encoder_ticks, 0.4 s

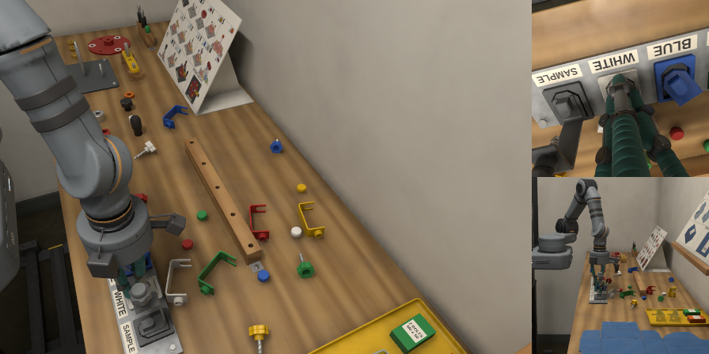R joints -65 119 34 125 -6 25 91, 306 -105 35, 0 0 -100, -48 88 0, 17. Torso joints 787. Base. Camera 318 -529 672, 36 63 -69, 89 -46 4
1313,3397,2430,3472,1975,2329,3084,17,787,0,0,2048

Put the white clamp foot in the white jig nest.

1313,3397,2430,3472,1975,2329,3084,29,787,0,0,2048
